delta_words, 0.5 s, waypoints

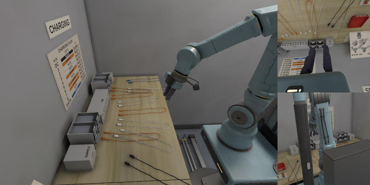R 123 383 563, -38 92 -8, 21 0 -98, 23. Base. Camera 707, -1 54 84, 100 2 0

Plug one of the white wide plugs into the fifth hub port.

R right 0 B501351500
